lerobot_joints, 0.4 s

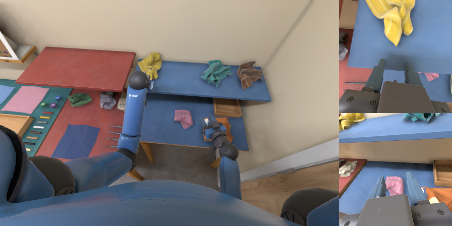R joints 1 -23 120 37 -34 -39, 488 -145 1084, 88 33 -34, 35 -94 0, 45. L joints -7 15 114 -6 -95 -1, 605 176 1160, 57 3 -82, -7 -99 -9, 44. Torso joints 843. Base. Camera 97 7 1754, 51 6 -86, 11 -99 0
{"right_j1.pos": 0.6, "right_j2.pos": -23.2, "right_j3.pos": 120.0, "right_j4.pos": 37.2, "right_j5.pos": -33.8, "right_j6.pos": -39.5, "right_grip.pos": 48, "left_j1.pos": -6.7, "left_j2.pos": 15.4, "left_j3.pos": 114.4, "left_j4.pos": -5.7, "left_j5.pos": -95.2, "left_j6.pos": -1.5, "left_grip.pos": 47, "t1.pos": 843.3, "forward.pos": 0.0, "left.pos": 0.0, "turn_left.pos": 0.0}

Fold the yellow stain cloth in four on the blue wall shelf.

{"right_j1.pos": 0.6, "right_j2.pos": -23.2, "right_j3.pos": 120.0, "right_j4.pos": 37.2, "right_j5.pos": -33.7, "right_j6.pos": -39.5, "right_grip.pos": 48, "left_j1.pos": -7.3, "left_j2.pos": 9.0, "left_j3.pos": 116.6, "left_j4.pos": -8.6, "left_j5.pos": -76.5, "left_j6.pos": -6.2, "left_grip.pos": 45, "t1.pos": 843.4, "forward.pos": -0.2, "left.pos": 0.0, "turn_left.pos": 0.0}
